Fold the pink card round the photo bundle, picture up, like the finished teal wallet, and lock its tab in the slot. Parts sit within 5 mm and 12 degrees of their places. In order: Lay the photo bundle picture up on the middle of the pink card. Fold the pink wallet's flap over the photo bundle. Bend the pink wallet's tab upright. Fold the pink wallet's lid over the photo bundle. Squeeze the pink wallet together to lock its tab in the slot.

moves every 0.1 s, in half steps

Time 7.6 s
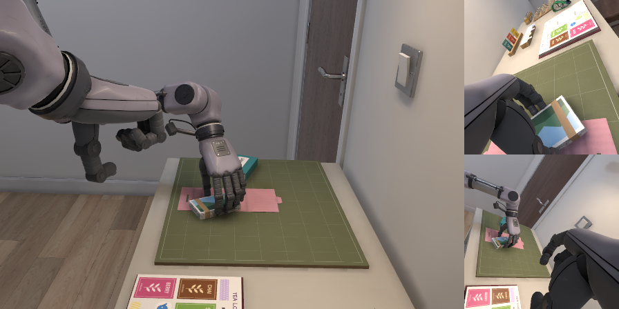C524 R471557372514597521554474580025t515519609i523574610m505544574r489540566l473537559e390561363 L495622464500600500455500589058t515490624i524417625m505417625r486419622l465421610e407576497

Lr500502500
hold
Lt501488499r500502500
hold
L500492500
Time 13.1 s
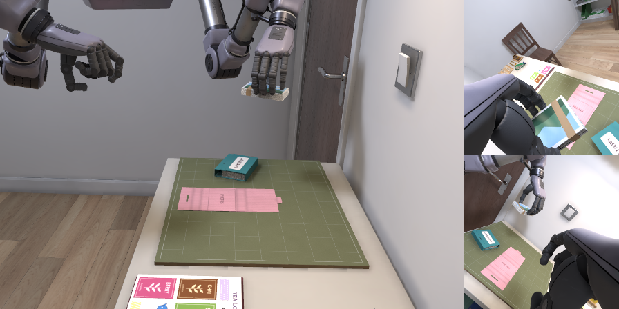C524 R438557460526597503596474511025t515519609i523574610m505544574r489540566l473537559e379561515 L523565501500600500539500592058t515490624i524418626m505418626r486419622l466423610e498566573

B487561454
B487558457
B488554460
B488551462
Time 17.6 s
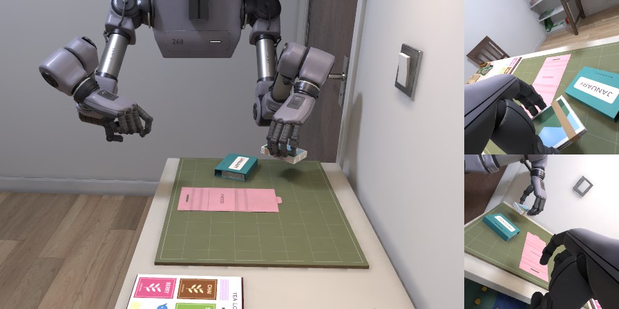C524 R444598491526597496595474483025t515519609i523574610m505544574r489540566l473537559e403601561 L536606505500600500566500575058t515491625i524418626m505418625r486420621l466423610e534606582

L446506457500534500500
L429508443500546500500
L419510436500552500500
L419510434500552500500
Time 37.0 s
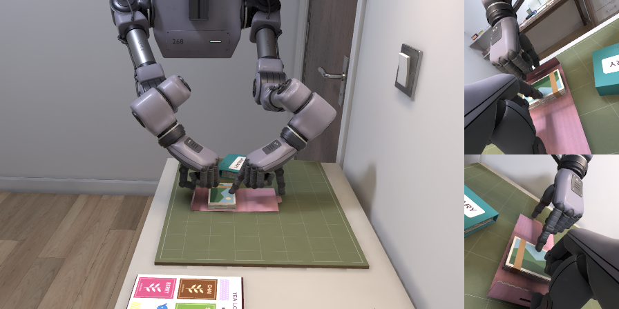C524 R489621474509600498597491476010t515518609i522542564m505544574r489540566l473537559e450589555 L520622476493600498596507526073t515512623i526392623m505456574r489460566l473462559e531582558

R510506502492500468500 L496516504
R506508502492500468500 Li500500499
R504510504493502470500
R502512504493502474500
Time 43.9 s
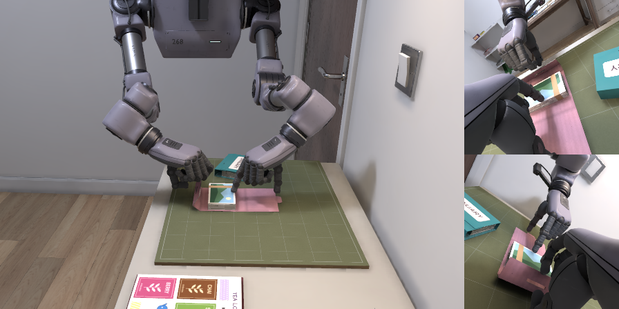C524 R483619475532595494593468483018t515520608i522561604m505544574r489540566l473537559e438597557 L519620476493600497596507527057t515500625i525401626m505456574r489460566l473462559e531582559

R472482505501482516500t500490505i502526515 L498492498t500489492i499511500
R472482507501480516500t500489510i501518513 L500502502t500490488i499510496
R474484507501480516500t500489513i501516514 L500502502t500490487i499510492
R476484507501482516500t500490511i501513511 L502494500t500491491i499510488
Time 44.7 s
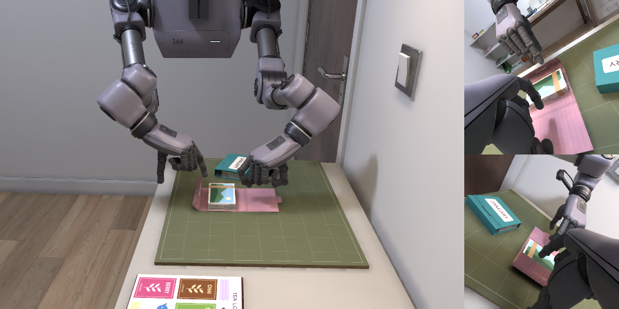C524 R475614478514599500599486500063t515494625i525600626m505544574r489540566l473537559e438590551 L523620476495600497596506527026t516481609i524424612m505456574r489460566l473462559e532581558

R508498506500500506500t500493498 L520508495i500503497m500500501r500500501
R508498506500500506500 L520508493t500497499i500501499m500500499r500500499
R506500508500500508500 L520508495500500498500t501493498i500506497m500500497r500500497l500500497
R506502506500500508500 L520508497t500501500i500501500m500501500r500501500l500501500
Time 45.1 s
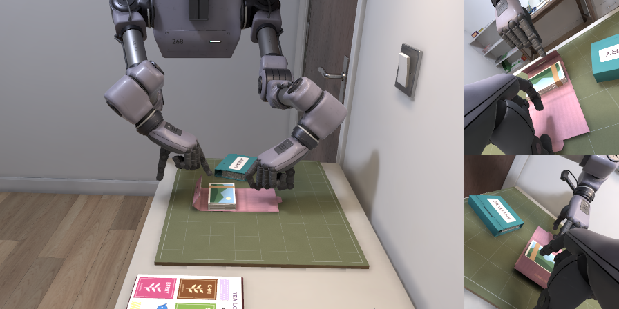C524 R477613479509600500600491501071t515488623i526603625m505544574r489540566l473537559e441590552 L527621475495600498596505527020t516476608i523428609m505456572r489460564l473462558e535579557

R506506504 L518508497m500500501r500500501l500500501
R504510502500500504500 L516510497500498500500m500500502r500500502l500500502
R502516502 L510512496
R502518500 L504514498
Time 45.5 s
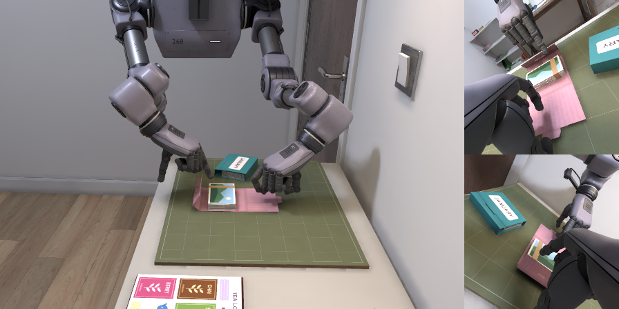C524 R477616480506600499600494501071t515488623i526603625m505544574r489540566l473537559e443590553 L530623474495600498596505527025t515481609i523426610m505457574r489460566l473462560e537577556

R502518500 L500512500
R502516500500500502500 L500512500
R502514500 L500510500
R502510500 L500508500
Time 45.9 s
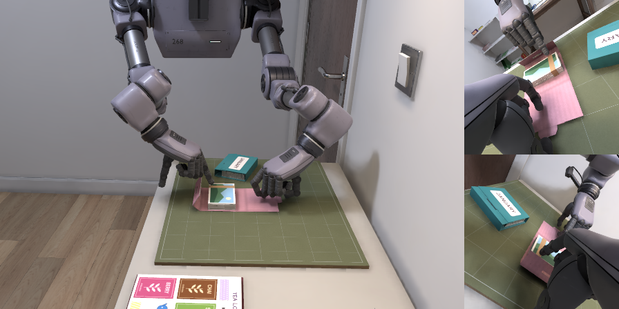C524 R478619480505600500600495501071t515488623i526603625m505544574r489540566l473537559e443590554 L530626474496600497596505527025t515481609i523426610m505457574r489460566l473462560e537577556

hold
hold
R500500500
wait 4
R502500498
hold
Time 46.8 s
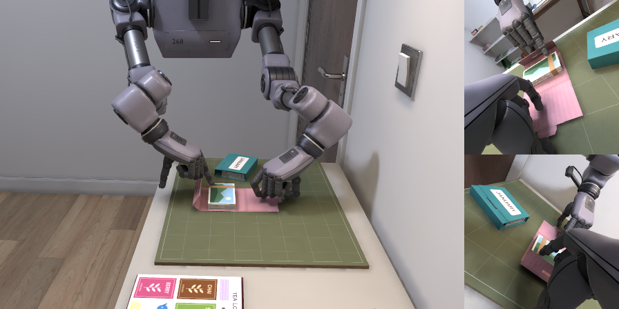C524 R478619480505600499600495501071t515488623i526603625m505544574r489540566l473537559e444590554 L530626474496600497596505527025t515481609i523426610m505457574r489460566l473462560e537577556

hold
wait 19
R500506500
R500510500
R500514502
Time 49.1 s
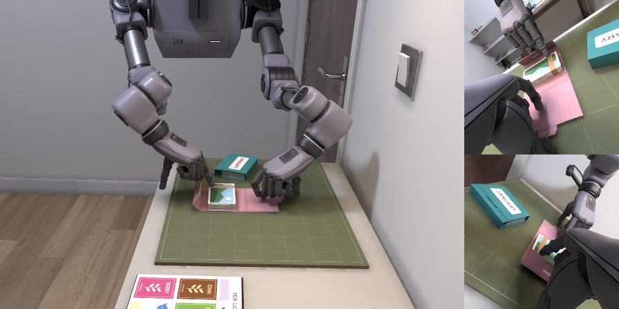C524 R478620480505600499600495501071t515488623i526603625m505544574r489540566l473537559e444590554 L530626474496600497596505527025t515481609i523426610m505457574r489460566l473462560e537577556

R500512500
R500510500
hold
hold
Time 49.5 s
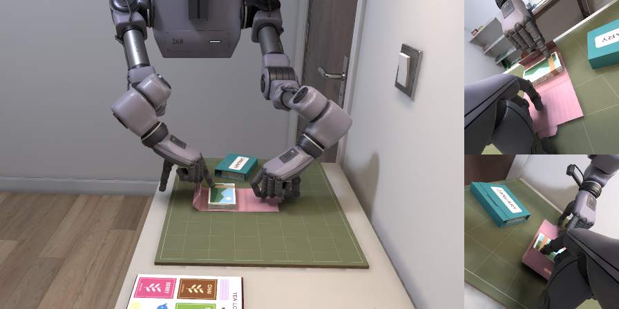C524 R478621479506600499600494501072t515488623i526605625m505544574r489540566l473537559e443591554 L530626474496600497596505527025t515481609i523426610m505457574r489460566l473462560e537577556

hold
R500510502
R500512502
hold
R502512502
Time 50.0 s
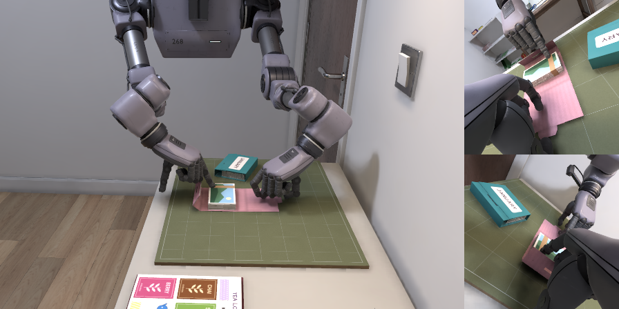C524 R478622479507600499600493501072t515488623i526605624m505544574r489540566l473537559e443591554 L530626474495600497596505527025t515481609i523426610m505457574r489460566l473462560e537577556

L502500502
R502514502 L504502502502502500500
L504504502504502500500
L504506500
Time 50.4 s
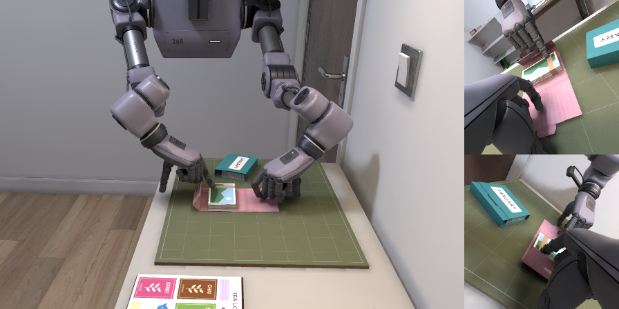C524 R478622479508600499600492501072t515488623i526605624m505544574r489540566l473537559e443591554 L530627474495600499596505527025t515481609i523426610m505457574r489460566l473462560e537575555

R500512504 L502508500
L502510502
R502514502 L502508502
Ri500499500 L500500502
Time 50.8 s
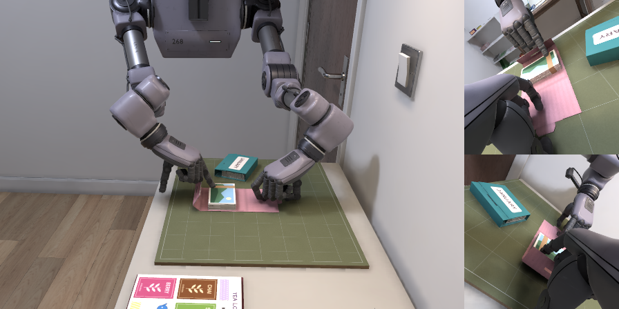C524 R478622479508600499600492501072t515488623i526605624m505544574r489540566l473537559e443591554 L530628474495600499596505527025t516481608i523426610m505457574r489460566l473462560e537575555

L500500502
R500514504
hold
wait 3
L496502502
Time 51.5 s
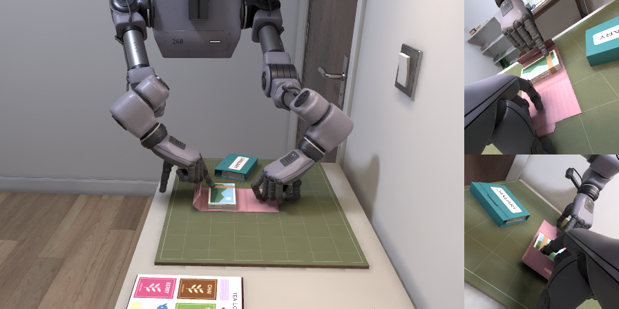C524 R478622479508600499600492501071t515488623i526604625m505544574r489540566l473537559e442591554 L530628474495600499596505527025t516481608i523426610m505457574r489460566l473462560e537575555

L492504502t500501500
L488504501
L486504503
L486504503
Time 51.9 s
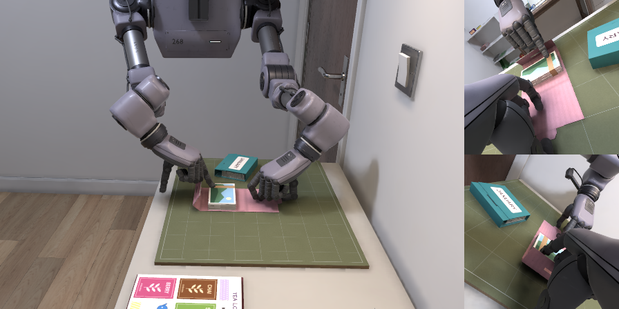C524 R478622479508600499600492501071t515488623i526604625m505544574r489540566l473537559e442591554 L528628474496600499596505527026t515482608i523426610m505457574r489460566l473462560e536576555

L488504503i500499500
Lt500499500
Ri500502499
hold
Ri500503498 Lt501497500
Ri500504498
Lt501496500
Ri500504498
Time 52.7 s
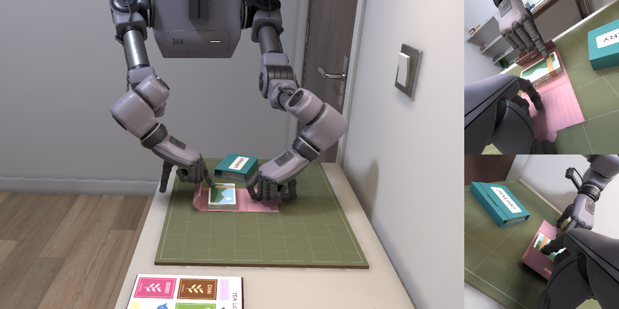C524 R478622479508600499600492501072t515488623i526605624m505544574r489540566l473537559e442591554 L527628474496600499596504527028t515484609i523425610m505457574r489460566l473462560e535576555

Lt502495500
Ri500504498
Ri500505498 Lt502494500
hold
L494504502500500500500t502493499
Ri500503498 L496502502502500494500
L496500502503500488500t502492499
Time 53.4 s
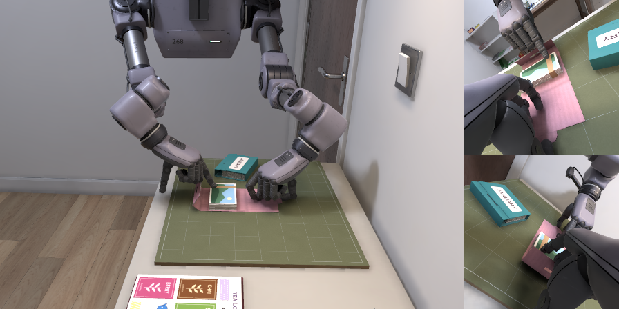C524 R478622479508600499600492501073t515488623i526608623m505544574r489540566l473537559e442591554 L528628474498600500596502527028t515483609i523425609m505457574r489460566l473462560e535575555

R502514504 L494500502505500484500
R502514504i500501499 L492500502505500484500t502492499i500501500
L492498502505500486500
L490500504503500488500
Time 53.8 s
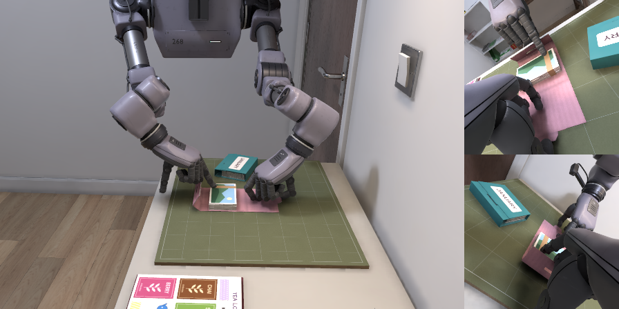C524 R478622479508600499600492501073t515488623i526607624m505544574r489540566l473537559e442591554 L528627474508600503596491527026t515482609i523426609m505457574r489460566l473462560e531574554

L486500501502500490500t502492498
L484502503502500494500
L484502503
L486506503500500504500
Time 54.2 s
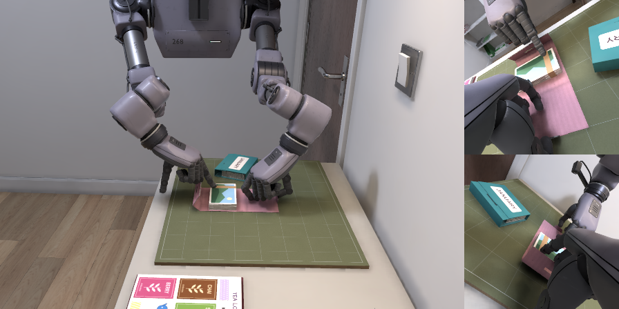C524 R478622479508600499600492501073t515488623i526607624m505544574r489540566l473537559e442591554 L526626474513599504596486526022t516478608i523426609m505457574r489460566l473462560e528573554

L490506502498500508500
Ri500501499 L496504502495500512500t500499500
Ri500500499 L498504504495500516500t500501501i500499501
L500506504495500518500t499503501
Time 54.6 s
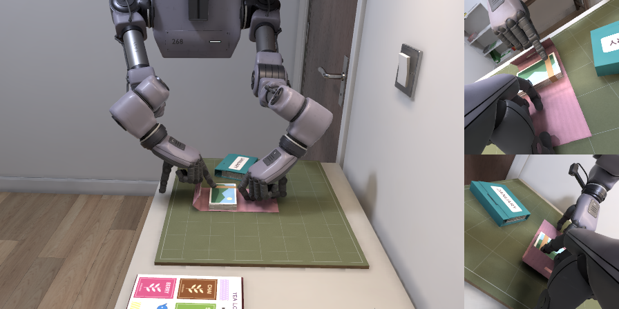C524 R478622479508600499600492501073t515488623i526608623m505544574r489540566l473537559e442591554 L524627474505600501596495526019t517475607i523426609m505457574r489460566l473462560e530576555

L502506502497500516500t499504501
L504504502497500512500t499505501i500499500
R500516504 L504504502498500508500t499505501
Ri500500499 L506504502
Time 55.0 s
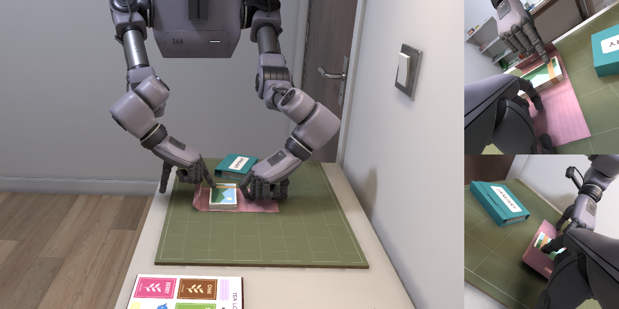C524 R478622479508600499600492501073t515488623i526608623m505544574r489540566l473537559e442591554 L523627474496600499596504526022t517478607i523426610m505457574r489460566l473462560e533577555

L510502502t499503501
L516500503t499503500
L520500503t499502500
Ri500499500 L516500503
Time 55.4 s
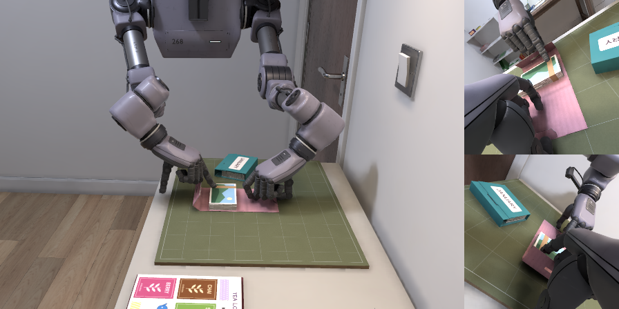C524 R478622479508600499600492501073t515488623i526608623m505544574r489540566l473537559e442591554 L526627474495600499596505526025t516481607i523426610m505457574r489460566l473462560e535576555

L508502502t500500501
L502504502t500500501
hold
hold
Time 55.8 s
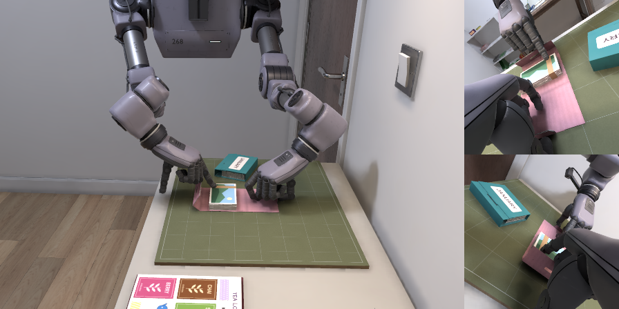C524 R478622479508600499600492501073t515488623i526608624m505544574r489540566l473537559e442591554 L527628474495600499596505526025t515481608i523426610m505457574r489460566l473462560e535576555

Lt500501500
hold
Ri500499500
Ri500499500 L502502504
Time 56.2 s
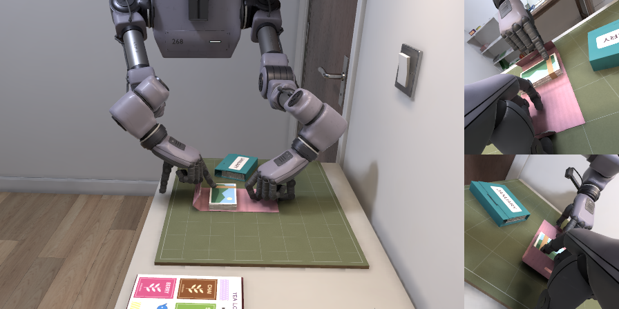C524 R478622479508600499600492501073t515488623i526608623m505544574r489540566l473537559e442591554 L527628474495600499596505526026t515482608i523426610m505457574r489460566l473462560e535576555

hold
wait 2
Ri500499500 Li499505502
Li499506502
Li499510496
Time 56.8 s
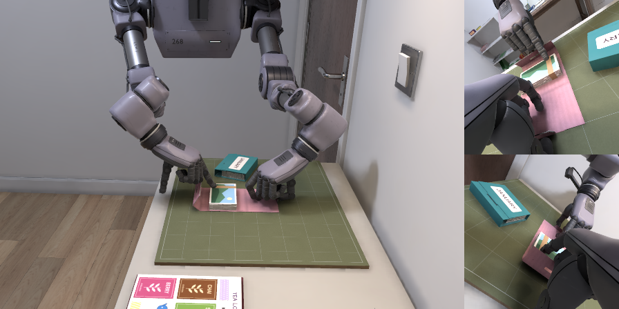C524 R478622479508600499600492501073t515488623i526608624m505544574r489540566l473537559e442591554 L527627474495600499596505526024t515482608i523428611m505457574r489460566l473462560e535577556

hold
hold
Ri500499500 Li500502499
hold
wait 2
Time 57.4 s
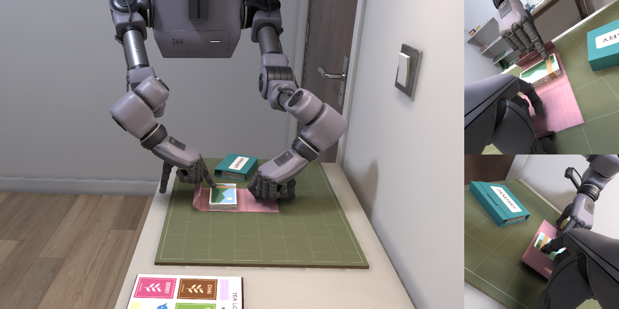C524 R478622479508600499600492501073t515488623i526607624m505544574r489540566l473537559e442591554 L527628474495600499596505526020t515482608i522437606m505457574r489460566l473462560e535577556

L498502500
Ri500498500 L494504500
L490504500500500502500
Ri500499500 L488504501
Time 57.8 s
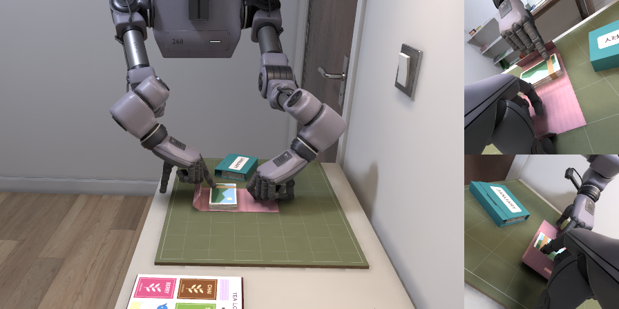C524 R478622479508600499600492501073t515488623i526607624m505544574r489540566l473537559e442591554 L526628474495600499596505526021t516482608i522437606m505457574r489460566l473462560e535576555

L486502503
L488502503
L492502504
hold
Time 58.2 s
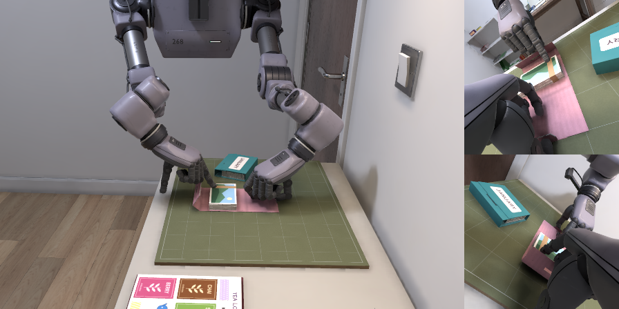C524 R478622479508600499600492501072t515488623i526607624m505544574r489540566l473537559e442591554 L525628474495600499596505526021t515483608i522437606m505457574r489460566l473462560e534577555

hold
hold
Li500505501
Ri500500499 Li499508495
Li500508495
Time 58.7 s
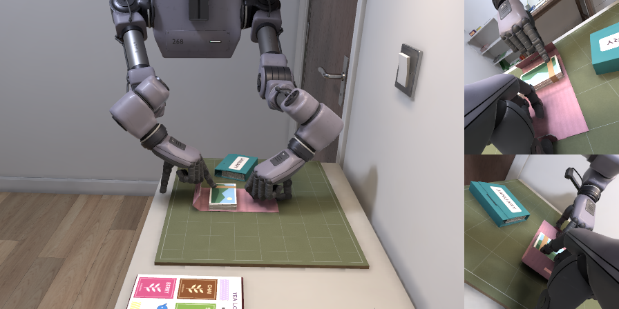C524 R478622479508600499600492501073t515488623i526607624m505544574r489540566l473537559e442591554 L525628474495600499596505526018t515483608i522443604m505457574r489460566l473462560e534577555

Li500508494
Li500507494
Li500507494
Li500507493
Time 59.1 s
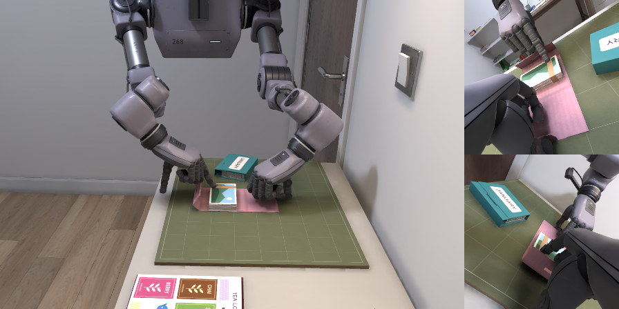C524 R478622479508600499600492501073t515488623i526607624m505544574r489540566l473537559e442591554 L525628474495600499596505526014t515483608i521451596m505457574r489460566l473462560e534577555

Ri500501499 Li500506493
Li500506493
Li500505493
Li500505493
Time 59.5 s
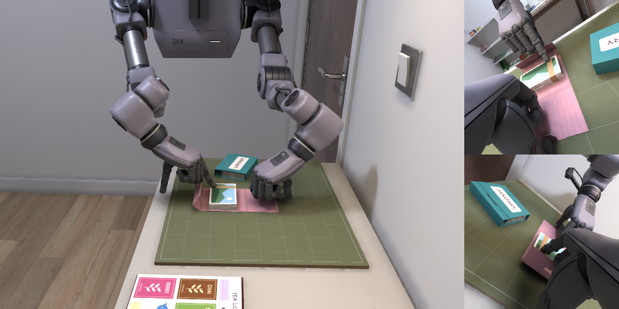C524 R478622479508600499600492501073t515488623i526607624m505544574r489540566l473537559e442591554 L525628474495600499596505526011t515483608i521458588m505457574r489460566l473462560e534577555

Li500504493
R500514504 Li500505496
Li500503492
Li500503492
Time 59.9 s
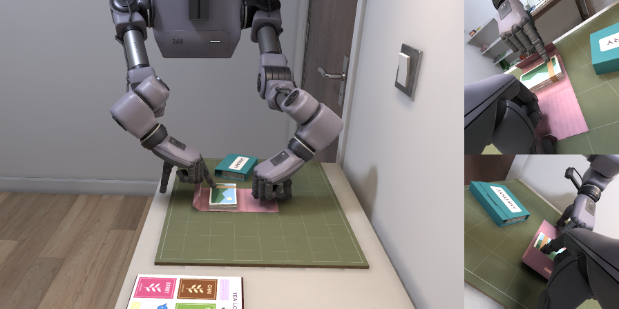C524 R478622479508600499600492501073t515488623i526607624m505544574r489540566l473537559e442591554 L525628474495600499596505526008t515483608i521463579m505457574r489460566l473462560e534577555

Li500503492
Li500501493
hold
Li500499496
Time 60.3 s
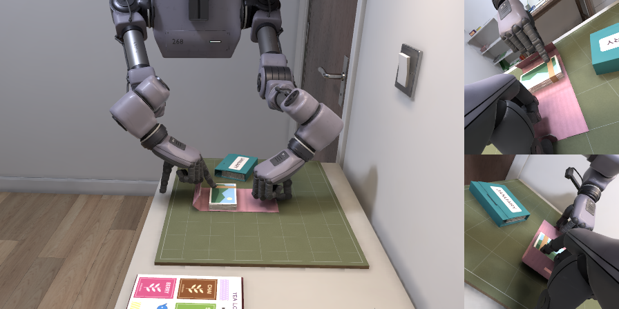C524 R478622479508600499600492501073t515488623i526607624m505544574r489540566l473537559e442591554 L525628474495600499596505526008t515483608i521465570m505457574r489460566l473462560e534577555

Ri500501499 Li500498497
hold
Li500498498
Li500498498
Li500498498
Li500498498
Li501498498
L494498502500498496500i501498498
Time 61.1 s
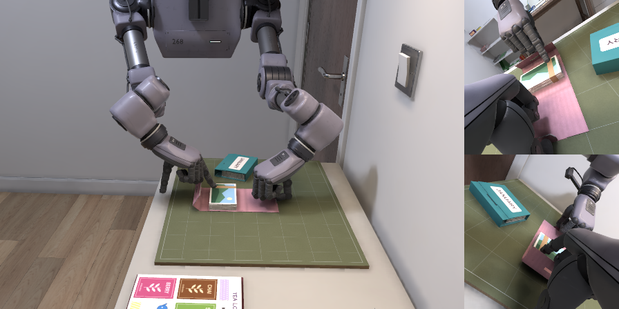C524 R478622479508600499600492501073t515488623i526607624m505544574r489540566l473537559e442591554 L525628474495600499596505526010t515483608i521460565m505457574r489460566l473462560e534577555

L492492502502498492500i500498498
L492486502502500494500t501498500
Ri500501499 L492482500502500496500
L490478502
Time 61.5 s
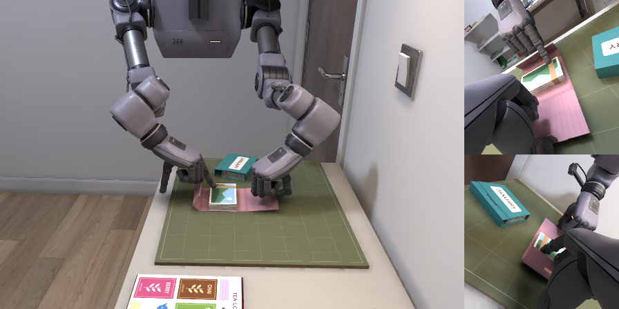C524 R478622479508600499600492501073t515488623i526607624m505544574r489540566l473537559e442591554 L524625474500600500596500527011t515484610i522458564m505457574r489460566l473462560e532576555

Ri500501499 L488474501
Ri500501499 L484472501498500504500
Ri500501499 L480470503498500508500
L476470503497502518500
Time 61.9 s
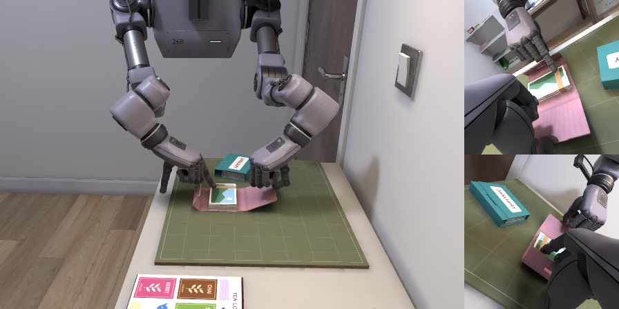C524 R478622479508600499600492501073t515488623i526607624m505544574r489540566l473537559e442591554 L522619474498600499596502527012t515484610i522458563m505457574r489460566l473462560e531577556

L472470503495502526500
L474472503492500532500
L474474505490500536500
L474478505490500538500
